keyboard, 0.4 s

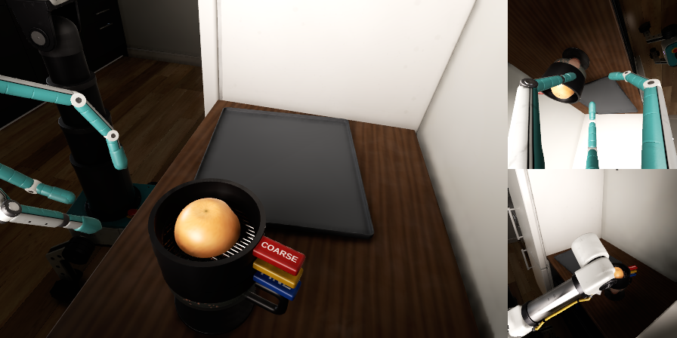R -173 253 255, 46 85 23, -33 -8 94, 75, tips 0 -44 200, 38 22 200, -38 22 199. Base. Camera 440, 3 63 77, 100 -5 0

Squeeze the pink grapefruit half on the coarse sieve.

> d46 r13 s5 k12 q18 j11
